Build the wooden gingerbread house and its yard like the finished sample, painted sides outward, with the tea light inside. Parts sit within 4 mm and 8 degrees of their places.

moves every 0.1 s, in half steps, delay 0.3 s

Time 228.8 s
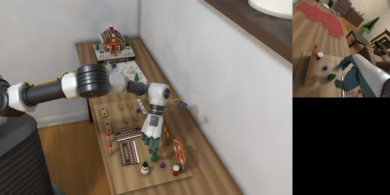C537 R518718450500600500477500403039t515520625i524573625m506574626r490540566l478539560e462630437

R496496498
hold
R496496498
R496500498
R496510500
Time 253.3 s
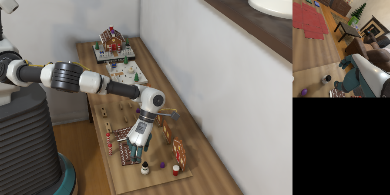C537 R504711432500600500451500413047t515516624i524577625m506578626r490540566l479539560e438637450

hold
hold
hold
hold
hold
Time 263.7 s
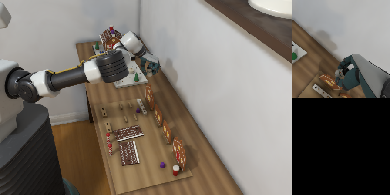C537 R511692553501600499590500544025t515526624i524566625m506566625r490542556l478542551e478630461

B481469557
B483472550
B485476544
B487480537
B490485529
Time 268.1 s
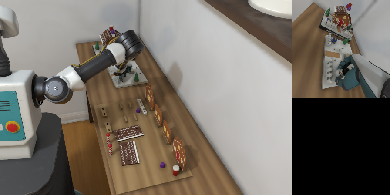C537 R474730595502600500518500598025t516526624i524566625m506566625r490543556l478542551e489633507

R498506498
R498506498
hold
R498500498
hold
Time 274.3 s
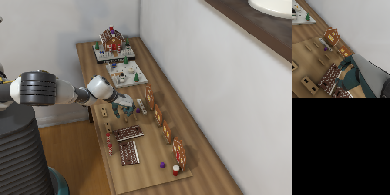C537 R482711488501600500588499548031t515524625i524570626m506570626r490540566l478539559e428623414

B506520452
B505517459
B504514466
B504511474
B503508482
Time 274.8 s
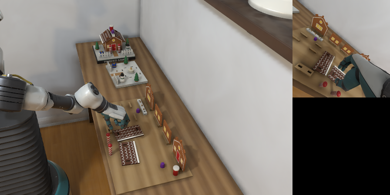C537 R477711469501600500596499529031t515524625i524570626m506570626r490540566l478539559e407623408

B501505490
hold
hold
hold
hold
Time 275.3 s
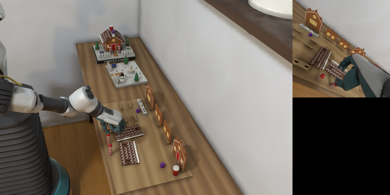C537 R474711463501600499598500522031t515524625i524570626m506570626r490540566l478539559e399623407

hold
R489500511500498500500
R483506523500494500500
R474512533500492500500
R472518538500490500500
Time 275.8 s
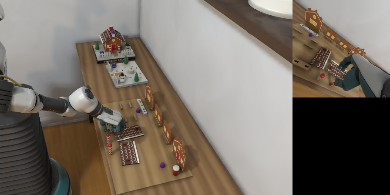C537 R474711463501600499598500522031t515524625i524570626m506570626r490540566l478539559e399623407

R474520535500490500500
R478520529
R485514517502496500500
R494508508
hold
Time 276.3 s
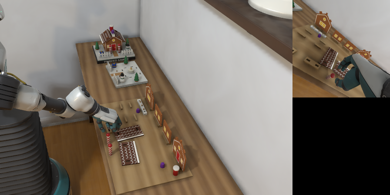C537 R468715471500600499596500529031t515524625i524570626m506570626r490540566l478539559e402622410

R498498500
hold
hold
hold
R498506502
R498516502
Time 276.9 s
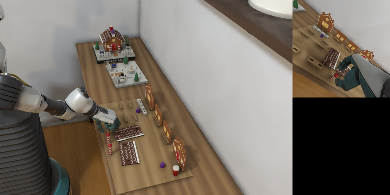C537 R467717472500600500595500530031t515524625i524570626m506570626r490540566l478539559e403623411

R498532502
R498542500t500506500i500494500m500494500
R498548500
R498544502t500506500i500494500m500495500
R498530502t500505499i500497499m500498499
R498516502t500500499i500499500
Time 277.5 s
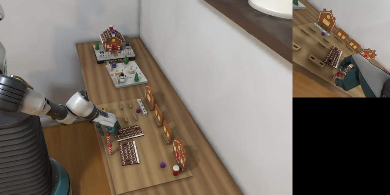C537 R467724472500600500595500530028t515525625i524569626m506568626r490540566l478539559e406626412

Rt499500500
hold
Rt500500501m500500501
Rt500504500i500494500m500496501
Rt500505500
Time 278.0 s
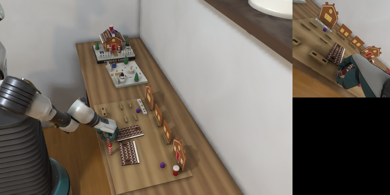C537 R467731472500600500595500530017t515531624i524563626m506563625r490540566l478539559e410629414

Rt500506500i500494500m500494500
Rt500505500i500494500m500494500
Rt500500499i500493499m500499499
Rt500504499i499497499m500497499
Rt501511496i499497498m500495497r500500499l501500499
R498498500t502514496m500494497r500500497l501500497
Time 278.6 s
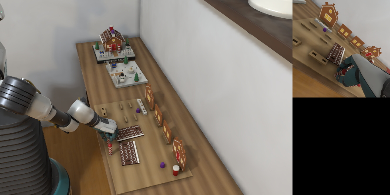C537 R467731472500600500595500530008t515535625i524556626m506558626r490540566l478539559e410629414

Ri499496498
Rt501511497r500500497l501500497
R498496502r500500497
Rr500500497l500500498
Rr500500497l500500498
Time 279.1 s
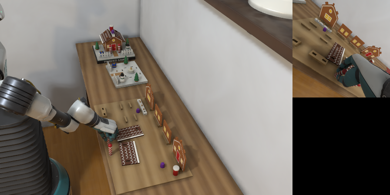C537 R467731472500600500595500530005t515536624i524555625m507558626r490540563l479539557e410629414

hold
R498490502r500501497l500501498
R498480502
R498462504
R498444508498498500500r499501499l500501499
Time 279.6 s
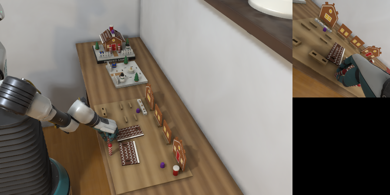C537 R467731472500600500595500530005t515536624i524555625m507558626r491540559l479539554e410629414

R499422514
R501410518
R501410518498498498500r500501499l500501499
R501420518
R501440514
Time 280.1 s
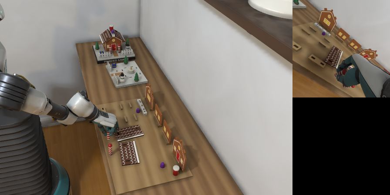C537 R467721473500600500595500531005t515536624i524555625m507558626r490541557l478541552e406623413

R499460510500498500500
R498480504
R498490502
hold
hold
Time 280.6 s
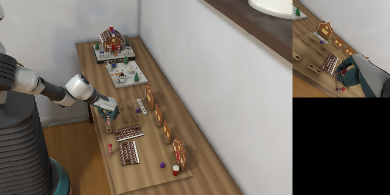C537 R468704477501600499595499532005t515536624i524555625m507558626r490542556l478542551e400611418

B502502503
B506510513
B513520527
B520531541
B526540552
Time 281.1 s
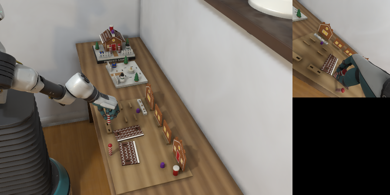C537 R468703478501600499594499533005t515536624i524555625m507558626r490542556l478542551e399610419

B529548562
B532553569
B533556572
B533556572
B532554570
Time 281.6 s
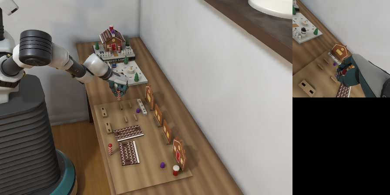C537 R476704527501600499587500549005t515536624i524555625m507558626r490542556l478542551e417609452

B530550566
B526543556
B521534545
B516525533
B509514519
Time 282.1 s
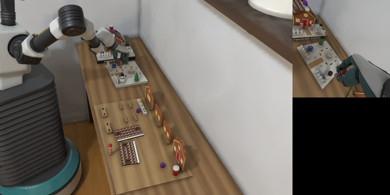C537 R471704597501600499572500570005t515536624i524555625m507558626r490542556l478542551e433610509

hold
hold
hold
hold
hold
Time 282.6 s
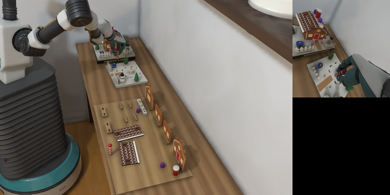C537 R466704619502600499566499575005t515536624i524555625m507558626r490542556l478542551e436611532

hold
hold
hold
R496508502
R494522508
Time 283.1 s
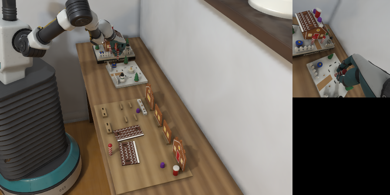C537 R466704618502600499566499575005t515536624i524555625m507558626r490542556l478542551e435610533

R491546514500498498500t502511496i499497499m499493497r500501500
R489560519500496498500
R487570519500496498500
R487570517500496498500
R491556512
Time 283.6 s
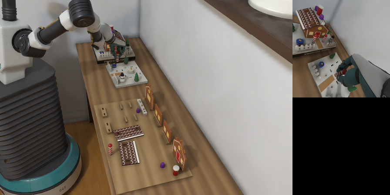C537 R465710620502600500565499576005t515536624i524555625m507558626r490543556l478542551e438612536

R494538506
R496520502
R498508500500500500500
R498500500
hold
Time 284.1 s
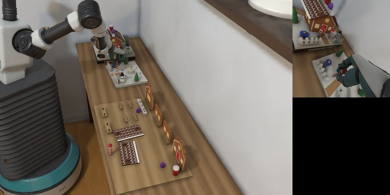C537 R463725623503600499564499577005t516537624i524556626m506558626r490543556l478542551e443618547

Rt500510497i499495498
hold
hold
hold
hold
hold
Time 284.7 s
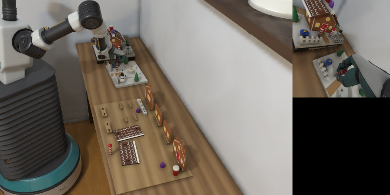C537 R463726623503600499564499577005t516536624i524555625m506558626r490543556l478542551e444619548

R498498500
hold
R498502500500500498500
R498502500
R496504500
R496502500
R498504500
R498504502
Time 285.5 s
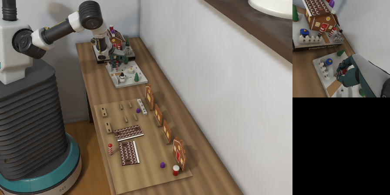C537 R463726623504600499564498577005t515536624i524555625m506558626r490543556l478542551e444619549

R498506502
R498506500
R498504498
hold
R498498500
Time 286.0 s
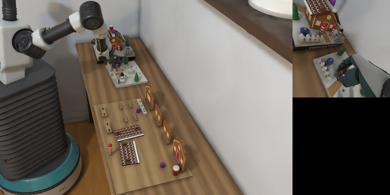C537 R463728623504600499564498577005t515536624i524555625m506558626r490543556l478542551e445620550

hold
hold
Rt500508498i499497499m500495498
Rt500503500i500499500m500498500
Rt500499500i500501500m500501500
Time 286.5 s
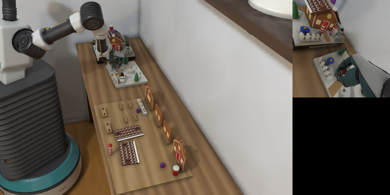C537 R463729623504600499564498577005t515536624i524555625m506558625r490543556l478542551e445621551

Rt500497500i500503500m500503500
Rt500496500i500504500m500504500
Rt500497500m500503500
Rt500499500i500504500r500499502l500499501
Rr500500504l501497503
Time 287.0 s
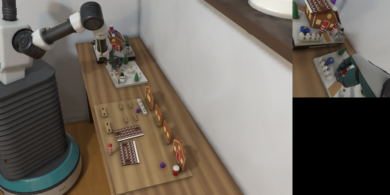C537 R463729623503600499564498577010t515533625i524557625m506560626r490543556l478542551e445621551

Rt500496500i500506500m500504500r500499503l500499504
R498490500t500494500i500506500m500506500r500498506l500499503
R498482500r500498505l500501504
R496466500r500499505l501499504
R496452500r500500502l501499504
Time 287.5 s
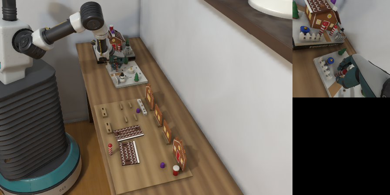C537 R463729623504600499564498577020t515530625i524564625m506564626r490542560l478540554e445621551

R498436498500502500500r500500502
R500430494500504500500t500498500i499503500m500502500
R501434490500506502500
R503444488500508502500i500502500
R503460488500508502500
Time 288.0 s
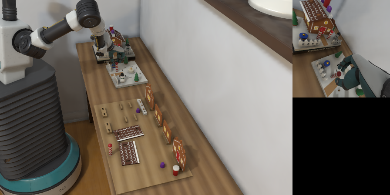C537 R464719623503600499564498577027t515526625i524567625m507568626r490540566l479539559e442616546

R501474490500508502500
R500486494
hold
hold
hold
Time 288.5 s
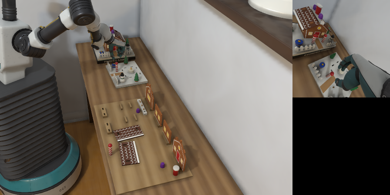C537 R464709620501600500569499572031t515524625i524570625m507570626r490540566l479539560e438611539

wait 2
B499496494
B496490483
B493482471
B490475459
B487469448
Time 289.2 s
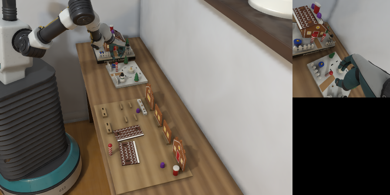C537 R465709618502600499570500572031t515524625i524570625m507570626r490540566l479539560e437611537

B485464439
B483460433
B481457427
B480455423
B480454422
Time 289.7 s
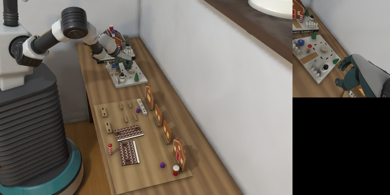C537 R478709577501600499582499558031t515524625i524570625m507570626r490540566l479539560e436611506

B480455423
B480457425
B482459429
B484462437
B486467446
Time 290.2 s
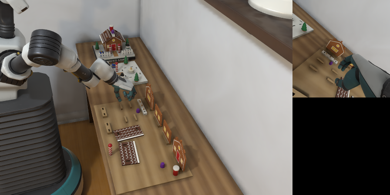C537 R482709511501600499594499533031t515524625i524570625m507570626r490540566l479539560e423611455

B489474455
B492480466
B495487478
B498494490
hold
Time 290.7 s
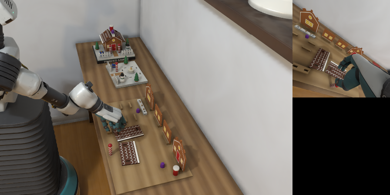C537 R472709460501600499599499512031t515524625i524570625m507570626r490540566l479539560e400610415

hold
hold
hold
hold
hold
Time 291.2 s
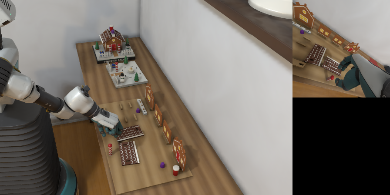C537 R472709457501600498599500510031t515524625i524570625m507570626r490540566l479539560e398610413

hold
R498504502500502500500
R498512500500504500500
R496520500502506500500
R496526500502506502500
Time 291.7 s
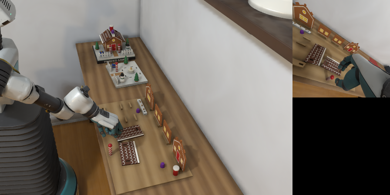C537 R471709457501600499599499510031t515524625i524570625m507570626r490540566l479539560e398611412

R496528500502506502500
R498524500
R498516502500502500500
R498508502
hold
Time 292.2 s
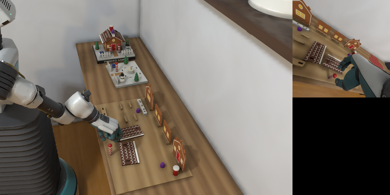C537 R471715456499600500600501505031t515524625i524570625m507570626r490540566l479539560e401614412

hold
hold
R498504502
R498516502
R498532502
R498544502t500506500i500495500m500494500
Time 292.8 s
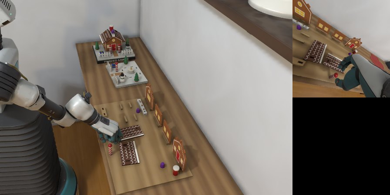C537 R471717456499600500600501505031t515524625i524570625m507570626r490540566l479539560e402615412

R498548502
R498544502t500505500i500495500m500494499
R498530502t500503499i500499500m500498499
R498516502t501507498i499497499m500496498r500500498l500501499
R498504502500502498500t500502500i500499500m500499500r500500499l500501500
